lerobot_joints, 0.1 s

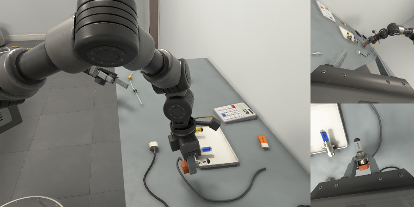R joints -13 123 -26 109 -44 6 -23, 336 -670 66, 6 -21 -98, -70 -71 11, 33. L joints 61 1 -69 78 -30 17 -89, 497 -247 135, -14 -99 -7, -80 7 59, 85. Torso joints 627. Camera -148 -883 616, 69 48 -54, 58 -82 1
{"right_j1.pos": -12.7, "right_j2.pos": 122.9, "right_j3.pos": -26.2, "right_j4.pos": 108.8, "right_j5.pos": -44.1, "right_j6.pos": 6.1, "right_j7.pos": -23.4, "right_grip.pos": 30, "left_j1.pos": 61.1, "left_j2.pos": 0.9, "left_j3.pos": -68.9, "left_j4.pos": 77.6, "left_j5.pos": -29.7, "left_j6.pos": 16.9, "left_j7.pos": -89.2, "left_grip.pos": 77, "t1.pos": 626.8}

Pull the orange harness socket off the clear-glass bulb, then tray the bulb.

{"right_j1.pos": -6.9, "right_j2.pos": 123.2, "right_j3.pos": -28.9, "right_j4.pos": 113.4, "right_j5.pos": -44.3, "right_j6.pos": 8.3, "right_j7.pos": -13.5, "right_grip.pos": 25, "left_j1.pos": 61.1, "left_j2.pos": 0.9, "left_j3.pos": -69.0, "left_j4.pos": 77.5, "left_j5.pos": -29.7, "left_j6.pos": 16.9, "left_j7.pos": -89.3, "left_grip.pos": 77, "t1.pos": 627.5}
